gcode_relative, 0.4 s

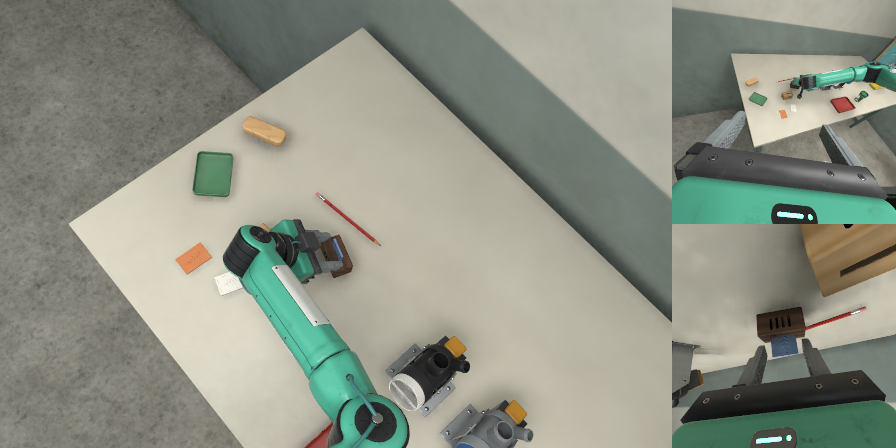R 678 -522 866, 25 -70 -67, 94 34 0, 52. L 698 80 1246, 12 -84 -52, -98 -19 9, 110. Camera 235 -424 2052, 39 -9 -92, -5 -100 8

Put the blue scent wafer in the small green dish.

T1 G91 G1 X1.4 Y-4.7 Z-5.8
T2 G91 G1 X0.1 Y-0.6 Z0.2
